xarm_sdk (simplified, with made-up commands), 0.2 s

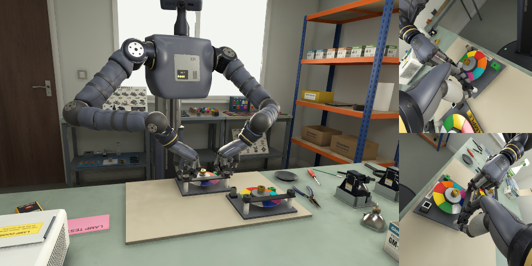R 404 -132 79, -1 -1 -100, 30 95 -1, 17, tips 15 30 125, 24 61 125, 6 63 125, -10 40 61, -21 40 55. L 437 23 79, 0 1 -100, 47 88 1, 16, tips 17 -32 124, 24 -62 125, 6 -64 125, -10 -40 61, -21 -40 55. Base. Camera 1148 -489 444, -85 47 -24, 47 88 3
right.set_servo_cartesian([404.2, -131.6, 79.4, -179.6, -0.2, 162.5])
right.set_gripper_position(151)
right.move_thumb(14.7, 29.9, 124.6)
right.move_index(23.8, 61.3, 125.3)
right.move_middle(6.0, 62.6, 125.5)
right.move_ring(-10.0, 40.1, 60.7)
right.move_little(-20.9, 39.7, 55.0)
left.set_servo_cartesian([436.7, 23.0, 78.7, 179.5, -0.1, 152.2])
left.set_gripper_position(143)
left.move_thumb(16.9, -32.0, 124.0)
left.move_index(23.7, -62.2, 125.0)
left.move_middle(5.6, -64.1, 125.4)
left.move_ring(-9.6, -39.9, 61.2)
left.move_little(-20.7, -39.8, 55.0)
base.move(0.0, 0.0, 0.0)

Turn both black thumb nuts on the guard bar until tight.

right.set_servo_cartesian([404.5, -131.6, 80.2, -180.0, 0.1, 134.0])
right.set_gripper_position(19)
right.move_thumb(16.7, 42.9, 120.6)
right.move_index(22.8, 55.3, 123.3)
right.move_middle(6.0, 55.6, 122.5)
right.move_ring(-10.2, 40.2, 59.3)
right.move_little(-21.1, 39.9, 54.2)
left.set_servo_cartesian([438.5, 21.5, 79.6, 180.0, -0.3, 124.2])
left.set_gripper_position(13)
left.move_thumb(14.9, -44.0, 120.0)
left.move_index(22.7, -57.2, 123.0)
left.move_middle(5.6, -57.1, 122.4)
left.move_ring(-9.7, -39.9, 59.3)
left.move_little(-20.2, -39.9, 54.5)
